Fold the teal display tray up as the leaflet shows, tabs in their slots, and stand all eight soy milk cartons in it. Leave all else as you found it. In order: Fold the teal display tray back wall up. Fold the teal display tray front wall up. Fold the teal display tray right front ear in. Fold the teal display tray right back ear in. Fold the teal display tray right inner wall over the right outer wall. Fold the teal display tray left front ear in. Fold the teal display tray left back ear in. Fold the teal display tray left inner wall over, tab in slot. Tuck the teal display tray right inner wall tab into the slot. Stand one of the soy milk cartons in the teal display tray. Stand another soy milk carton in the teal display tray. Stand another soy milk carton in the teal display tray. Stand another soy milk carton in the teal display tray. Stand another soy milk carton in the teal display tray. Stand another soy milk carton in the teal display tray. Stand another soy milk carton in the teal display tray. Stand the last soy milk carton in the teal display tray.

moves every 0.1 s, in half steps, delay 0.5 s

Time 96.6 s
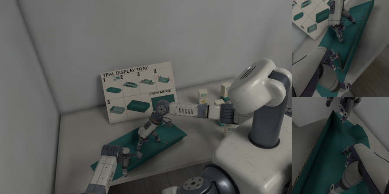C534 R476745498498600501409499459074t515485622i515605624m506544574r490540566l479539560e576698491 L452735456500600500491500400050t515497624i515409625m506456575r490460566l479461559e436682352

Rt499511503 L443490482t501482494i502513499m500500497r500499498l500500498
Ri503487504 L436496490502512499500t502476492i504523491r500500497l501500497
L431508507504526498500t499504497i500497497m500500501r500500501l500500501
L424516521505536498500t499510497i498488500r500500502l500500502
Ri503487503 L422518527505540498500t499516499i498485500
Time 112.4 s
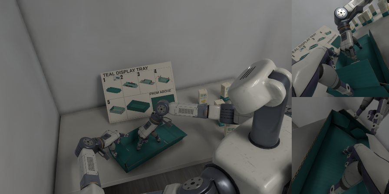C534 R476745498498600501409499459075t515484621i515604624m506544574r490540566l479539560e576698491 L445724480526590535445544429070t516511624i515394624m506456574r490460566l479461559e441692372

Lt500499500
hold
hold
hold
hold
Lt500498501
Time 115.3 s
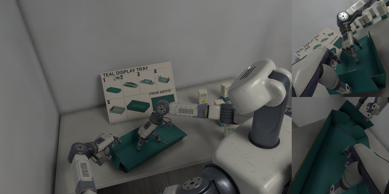C534 R476745498498600501409499459075t515485621i515604624m506544574r490540566l479539560e576698491 L439722473529588538447548430044t515499625i515424625m506456573r490460565l478461559e440692365

Rt499508501 L466506483503500497500t500498500i500502500
L468510484503500497500t501494500i501508499m500500499r500500499l501500499
L469512485503500497500t500495500i499500500m500500501r499500500l501500500e499496498
Rt499508502 L471516489503500497500i499498500m500500501
L475520494t500497500m500500501l500500501
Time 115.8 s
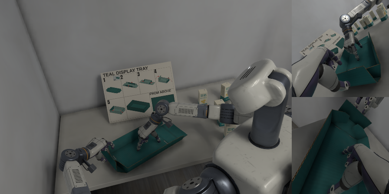C534 R476745498498600501409499459075t515485621i515604624m506544574r490540566l479539560e576698491 L431721466531586541448551432031t515488624i515427625m506456574r490460566l478461559e440692362

L482526499501500497500i500498500
L486528504501500497500r501500500
Rt500509502 L491528509501500497500
L496526511501500497500
Rt500508502i503487504 L499526512501500497500
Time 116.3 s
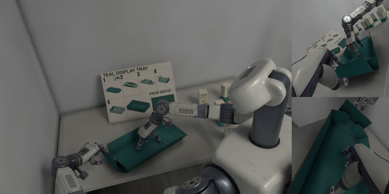C534 R476745498499600501409499459075t515484621i515605624m506544574r490540566l479539560e576698491 L425722462533584544449555434023t515480625i515429625m506456575r490460566l479461559e440692362

L507524516502500499500
L522524523
Ri503487503 L533520529
L536516532
L537512534
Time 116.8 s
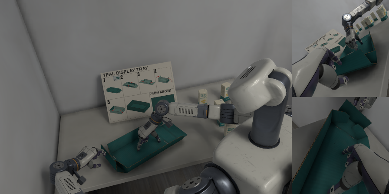C534 R476745498499600501409499459075t515485621i515605624m506544574r490540566l479539560e576698491 L423728462534582545450557434022t515479625i515427625m506456575r490460566l479461560e441694365

L537508534e501504502
L535504533
L530500528
L525498526498500501500
L521500521495500502500
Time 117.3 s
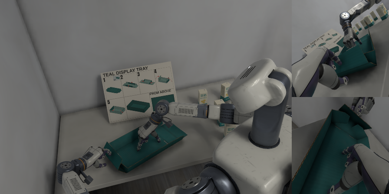C534 R476745498498600501409499459075t515484621i515604624m506544574r490540566l479539560e576698491 L430731467534582546450557435022t515479625i515427625m506456575r491460566l479461560e443698366

L515504518486500508500i500501500
L510506517478500514500
L507510516472500520500
L505514515469500523500
L504518514467500524500
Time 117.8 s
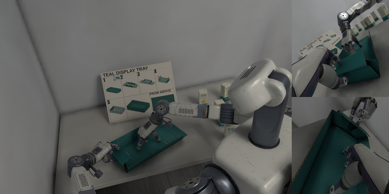C534 R476745498498600501409499459075t515484621i515604624m506544574r490540566l479539560e576698491 L439730473534582546450557435023t515479625i515427625m506456575r491460566l479461560e443698367

L505520515465500525500
L504522514465500525500i500503500e492460536
L501528513467500524500e496462539
L500536509472500521500
L497544508476500515500
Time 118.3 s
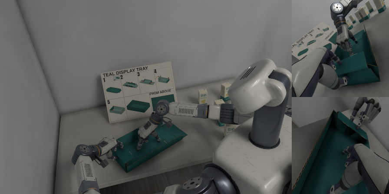C534 R476745498499600501409499459075t515485621i515604624m506544574r490540566l479539560e576698491 L441731475521594528443535426023t515479625i515426626m506456575r491460566l479461560e440691371

L495548502481500511500
hold
Rt502507502 Lt500498500i499498502
Li499497502
Lt500497499i499496502
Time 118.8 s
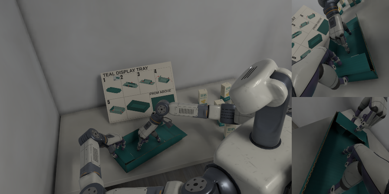C534 R477745498499600501409499459074t513485621i515605624m506544574r490540566l479539560e576698490 L443731477503600507439508421022t515480625i515429625m506457575r491460566l479461560e439682379

Rt503507502i504487504
Rt503507501 Li499495502
Lt501497500i499495502
Rt504506501 Li499494502
Lt501497500
Li499493502
Rt504506502
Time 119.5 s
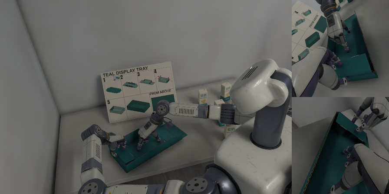C534 R477745498499600501409499459074t513485622i515605624m506544574r490540566l479539560e576698490 L443731477501600504439504421022t515480624i515430625m506457575r491460566l479461560e439682380

Li499492502
Rt505506502
hold
Li498492501
Lt501498500i498491501
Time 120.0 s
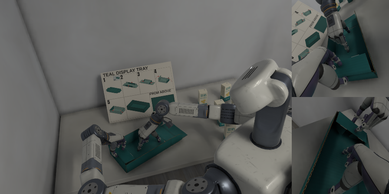C534 R477745498499600501409499459074t514485621i515604624m506544574r490540566l479539560e576698491 L443730477501600504439504421021t515479624i515430625m506457575r491460566l479461560e439681379

hold
Rt506506501
Li498491501
Li498490501
Rt506506502
hold
hold
Lt501499500i498490502
hold
Li498489502
hold
Rt506506501 Lt501500499
Rt507506501
hold
Rt507506502 Lt501500500i498488501
Ri503487503 Lt500500501
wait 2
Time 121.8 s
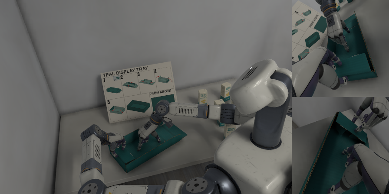C534 R477745498499600502409499459074t514486621i516604624m506544574r490540566l479539560e576698490 L443730477501600504439504421021t516479624i515429625m506457575r491460566l479461560e439681379

Lt499500500i498488501
Rt507506502
Li498487501
hold
hold
Rt508506501
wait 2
Rt510505501
Li498487502
hold
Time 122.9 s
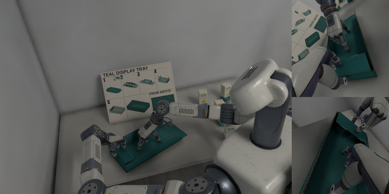C534 R477745498498600501409499459074t514485622i515604624m506544574r490540566l479539560e576698490 L443731476501600504439504421022t515479624i515428625m506457575r491460566l479461560e439682379

Rt511505501
Ri502487503 Li498486501
Rt509505501
hold
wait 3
Rt508506502
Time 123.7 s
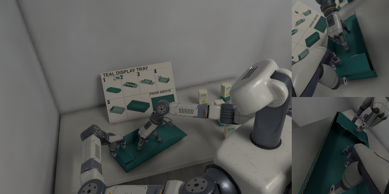C534 R477745498498600501409499458074t515485621i515604624m506544574r490540566l479539560e575698490 L443730476501600504439504421022t515479624i515428625m506457575r491460566l479461560e439681379

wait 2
Rt508506501 Li497486501
Rt507506501
hold
Rt508506502
Rt507506502
Rt505506502
Rt505506501
Li498485501
Rt505507502i503487504
Rt505506502
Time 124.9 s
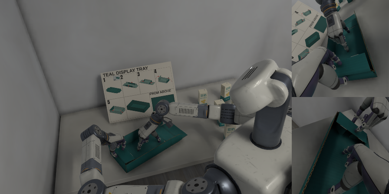C534 R477745498498600501409499458074t514485621i515604624m506544574r490540566l479539560e576698490 L443730476501600504439504421022t515479624i515428625m506457575r491460566l479461560e439681379

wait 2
Ri504488503
Rt505507502
Rt505506501
hold
Rt505506501
Rt504507502
hold
R503530503t502516504i501486503
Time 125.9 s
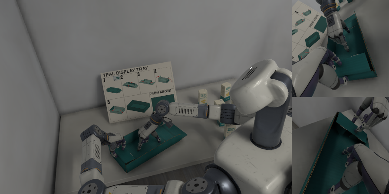C534 R477745498499600501409499459074t514486621i515604624m506544574r490540566l479539560e576698490 L443730476501600504439504421022t515479624i515428625m506457575r491460566l479461560e439681379

R503504503t501515504i500489502e510494508
R502470504497502497500t502514503i500490501
R498432505497508499500t501509501i500493500
R499406516498518501500t500504500i499496500
R506410532499530498500t500501500i500498500
R517436561499538498500t501516501i501483501m500500498r500500498l500500498 Li496485500
R524468586499540498500t500501500i500499500m500499500r500500499l500500499
R531496602497540499500t500511500i500489500m500500499r500500498l500500499
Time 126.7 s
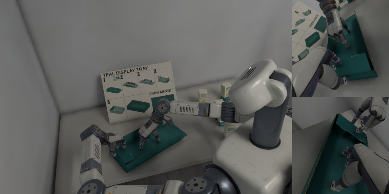C534 R478738497500600500408500461054t515500625i515593625m506544574r490540566l479539560e578695493 L442730477502600504439504421022t515479624i516428625m506457575r491460566l479461560e439682379

R532510609497540499500t499494499i499508499m500500501r500500501l500500501
R532514604500540500500t500495499e533490514 Lt500499500i498490502
R529514597500536500500 Lt501494499i500501501m500500498r500500499l500500499
R526512585500532500500 Lt501490498i501507499m500500497r500500497l500500497
R521512574499526498500 Lt501489498i501508499m500500497l501500497
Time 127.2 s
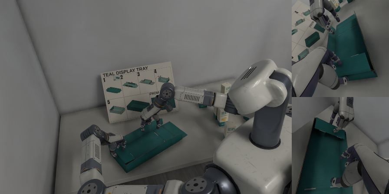C534 R483723511500600500401500489041t515508625i515585626m506543574r490540565l479539559e585689499 L443731477502600504439504421022t515479624i515427625m506457575r491460566l479461560e439682379

R514510560501522497500 Lt501490498i501506500m500500497r500500497
R508508547502516499500 Lt501487498i500507500m500500497r499500497l501499498
R503508531500512500500 Lt501485497i500510499m500500497l500500498
Lt501485497m500500497r500500497l500500498
Lm500500497l500500498
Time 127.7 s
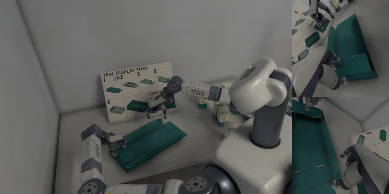C534 R492724532499600500402499518049t515503624i514591625m506544574r490540566l479539560e591687501 L443731477502600504439504421021t515479624i516430624m506456572r491460564l479461557e439682380

Lt502486497i501509499m500500497r500499497l500499498
L492548497
Lt502487498i501508500m500500497r500499498l500499498
Lt501486497i500509499m500499498r500499498
R494510507 Lt501484497i500511499m500499498
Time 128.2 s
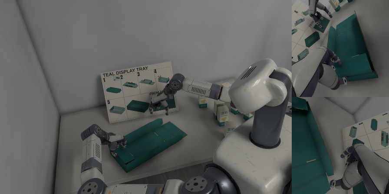C534 R494724538499600500404499527049t515503624i514591625m506544574r490540566l479539560e591687501 L443731477501600504439504421021t514479624i516430624m506456567r490460560l479460554e439681380

R493512508 Lm500499499r499499499l500499499
R489514509 Lt502485497i501510499r499499499
hold
Lt502486498i501508500r500499499
hold
hold
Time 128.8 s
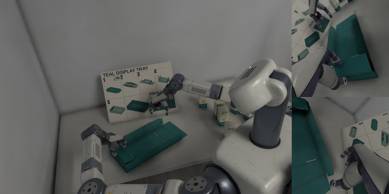C534 R494725538499600500404499526049t515503624i514591625m506544574r490540566l479539560e591687501 L443731477501600504439504421021t514479624i516430623m506455563r490458557l478459551e439681380

R495520504 Lt501487498
R500534504 Lt501489498i500506500
R503548503 Lt501490498i500505500
R504550505 Lt501491498i500504500
R503548503 Li500504501
R505540502 Lt501489498i500506500
R522530490 Lt501485497i500510499r500500501
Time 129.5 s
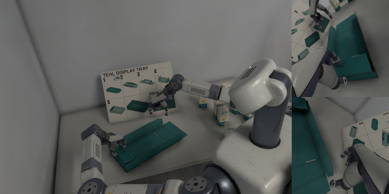C534 R493727539499600500404499526049t515503624i514591625m506544574r490540566l479539560e591688500 L443731477501600504439504421021t515479625i516429624m506455563r490457556l478458551e439681380

R539520475 Lt502483497i501512499
R541510455e568510504 Li501511499
R528504441 Lr500500499
R502502433 Lt501485497i500510499
R480502432i501499500 Lt501487498i500508500
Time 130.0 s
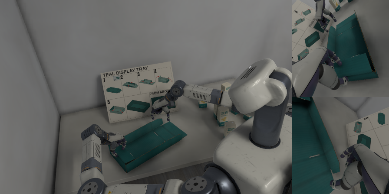C534 R496736538499600500404499526049t515503624i514591625m506544574r490540566l479539560e594693499 L443731477501600504439504421022t515479624i516429623m506455563r490457556l478458551e439681380

R454506442 Lt501488498i500506500
R435508455 Lt501490498i500505500
R426506479 Lt501491498i500504500
R430508497 Lt501492499i500503501
R455508507 Lt501489498i500505500r500500501
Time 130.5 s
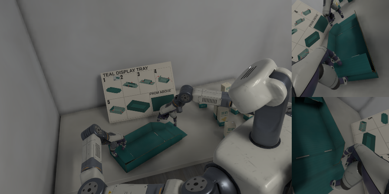C534 R503736525499600501404499527049t515503624i514591625m506544574r490540566l479539560e605695499 L443731477501600504439504421021t514479624i516430624m506455563r490457556l478458551e439681380

Lt502485497i501510499
R492506506i500501501 Lt502484497
Lt502483497i501511499r500499499
hold
R511504504
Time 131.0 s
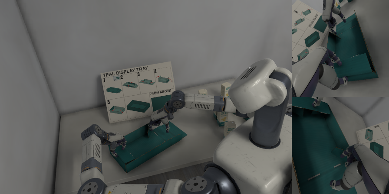C534 R489737517500600500404500526049t515503624i515590625m506544574r490540566l479539560e592696497 L443731477501600504439504421022t514479624i516430623m506455563r490457556l478458551e439681380

R537502503i500500499 Lt502485497
R555496510 Lt501486497i500510499
R559486524 Lt501487497i500509499
R549470526 Li500508500
R540456519 Lt502488498
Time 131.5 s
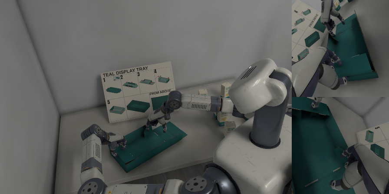C534 R488736517499600500404499526049t515503624i515591626m506544574r490540566l479539560e593696497 L443731477501600504439504421021t515478624i516429624m506455563r490457556l478458551e439681380

R540456491e545476512 Lt502486498i501509500
R553472456e562486505 Lt502486497
R563492425e573496497 Li500508500
R564502414 Lt501488498i500507500
R562508414 Lt501489498i500506500
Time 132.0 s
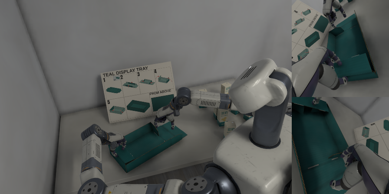C534 R502731519499600500404499526049t515503624i515590625m506544574r490540566l479539560e606694500 L443731477501600504439504421022t514479624i516430623m506455563r490457556l478458551e439681380

R559510418 Lt501490498i500505500
R553522432 Lt501491498i500504500
R538540454 Lt501491499
R522556481 Lt501489498i500505500
R509558500 Lt502485497i501509499
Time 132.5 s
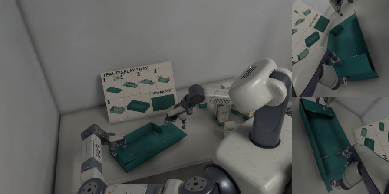C534 R516725504499600501404499526049t515503624i515591625m506544574r490540566l479539560e622693499 L443731477501600504439504421021t514479624i516430624m506455563r490457556l478458551e439681380

R497546523 Lt502484497i501510499
R487530548 Li501511499
R472514563 Lt502483497
R454506563 Li501512499
R437502549
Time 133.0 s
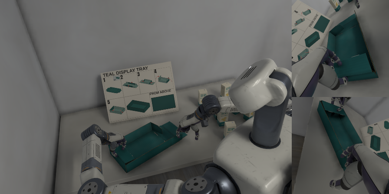C534 R527733491499600500404499527049t515503624i515591625m506544574r490540566l479539560e633695495 L443731477501600504439504421022t514479624i516430623m506455563r490457556l478458551e439681380

R425502528 Lt502484497i501510499
R420502503 Lt501486497i500508499
R421504477e427510505 Lt502488498i500506500
R437506458 Lt502489498
R456506447
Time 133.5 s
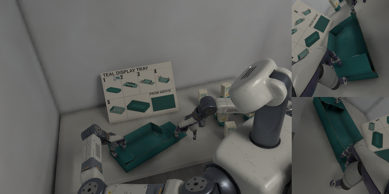C534 R523737502499600500404499526049t515503624i515590625m506544574r490540566l479539560e626696496 L443731477501600504439504421021t514478624i516430624m506455563r490457556l478458551e439681380

R476506456i500501500
R487506477
hold
hold
R495506504
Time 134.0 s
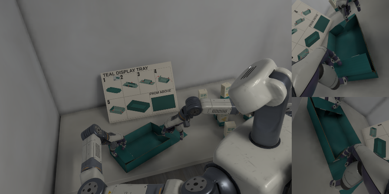C534 R506737498500600500404500526049t515503624i515590625m506544574r490540566l479539560e611699497 L443731477501600504439504421022t514479624i516429624m506455563r490457556l478458551e439681380

hold
hold
Lt501488498i500507500
R495504504
hold
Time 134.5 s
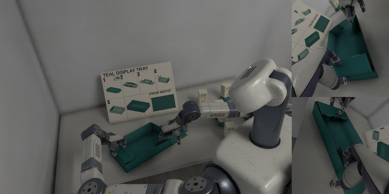C534 R505737493499600500404499526050t515503624i515591625m506544574r490540566l479539560e609700496 L443731477501600504439504421022t514479624i516430624m506455563r490457556l478458551e439681380

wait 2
R503502531t500504497i500492491
R512498556t500510489i500489484
R527494565t500512489i500491492
R534494555500498500500t500515496i501490501m500500498r500500498l500500498
R528500557498486501500t501522493i503480495m500500497r500500497
R515506566500472504500t500500494i500500498m500500501r499500500l500500501 Lt502489498i500506500
R505510574499464507500t501504492i500502510m500500499r500500499l501500500
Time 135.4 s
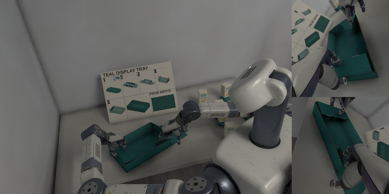C534 R506736496500600500404499526043t516506623i515585621m506544574r490540566l479539560e611699497 L443731477501600504439504421021t514479624i516429624m506455563r490457556l478458551e439681380

R503512573499462507500t499486498i498515505m500500502r500500502l500500501 Lt502490498i500505500
R503518573499460507500i500506493
R504524571501460506500i499506490l500500501 Lt501488498i500506500
R502532563501464506500i500501493 Lt502486498i501509500
R499538551500468504500i500500498 Lt502483497i501511499
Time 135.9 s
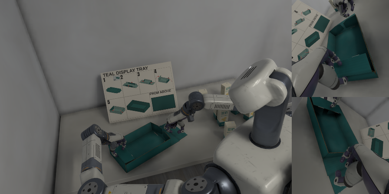C534 R513735510497600500401497515018t516525610i516571613m506544573r490540565l478539559e619695499 L443731477501600504439504421022t514479624i516430624m506455563r490457556l478458551e439681380

R497542532500474504500
R497538517500478504500 Lt502485497i501509499
R497526508 Lt502487498i500508500
Lt502488498i500507500
Lt502489498i500506500
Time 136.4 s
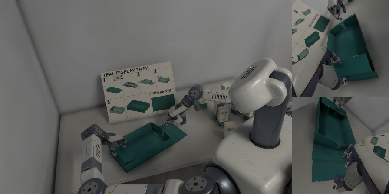C534 R515739525492600498402491483033t515514609i515580610m506544574r490540566l479539560e614695499 L443731477501600504439504421022t514479624i516430624m506455563r490457556l478458551e439681380

Lt501490498i500505500
Li500504500
R494512505 Lt502491499
R493522503 Lt502488498i500506500
R492528502 Lt502485497i501510500
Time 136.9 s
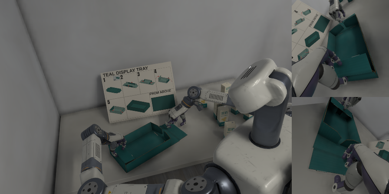C534 R515744528489599497405489471033t515514609i515580610m506544574r490540566l479539560e611697498 L443731477501600504439504421022t514479624i516430624m506455563r490457556l478458551e439681380

R491526500 Lt502483496i501511499
R487518500
R483512497 Lt502485497i500510499
R482512495499500498500t501500501 Lt502486497i500509499
R485510496 Lt502487498i500508500
R488508499 Lt502488498i500507500
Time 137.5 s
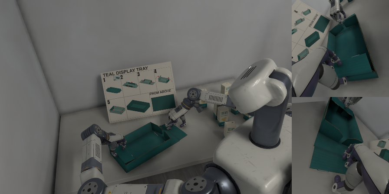C534 R515747528489599497405489472033t515514608i515580610m506544574r490540566l479539560e610698498 L443731477501600504439504421021t514479624i516430624m506455563r490457556l478458551e439681380

R492502502 Lt502489498
R492496502 Lt502489498i500505500
R489488501 Lt502490498i500504500
R487478500 Lt502491499
R482472495499500503500t502501500 Lt502490499
